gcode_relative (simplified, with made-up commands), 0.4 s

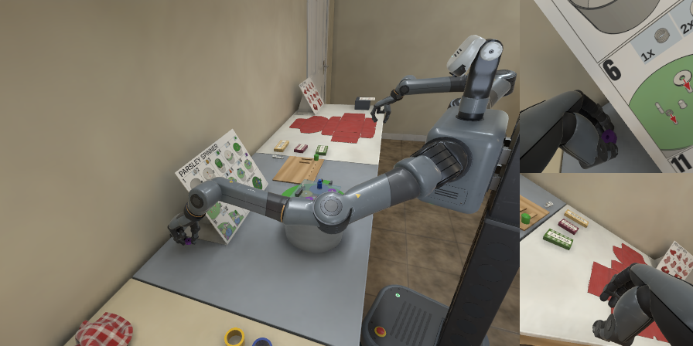R 471 -523 155, 0 1 -100, 100 -1 0, 31, tips 17 23 123, 26 70 125, 6 70 125, -13 40 66. L 665 631 48, 0 -1 -100, -91 -41 1, 17, tips 16 -30 124, 25 -64 125, 6 -63 124, -13 -42 57. Base. Camera -17 996 662, 60 -65 -47, -76 -65 -7

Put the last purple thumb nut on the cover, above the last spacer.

T1 G91 G1 X0.0 Y0.0 Z0.0 A0.0 B0.0 C0.0 S30.1
T2 G91 G1 X-4.2 Y-6.6 Z85.7 A-0.3 B0.0 C-1.2 S1.7
T2 M100 (thumb) -0.3 0.2 0.1
T2 M100 (middle) 0.0 -0.5 -0.2
T2 M100 (ring) -0.1 -1.0 -1.1
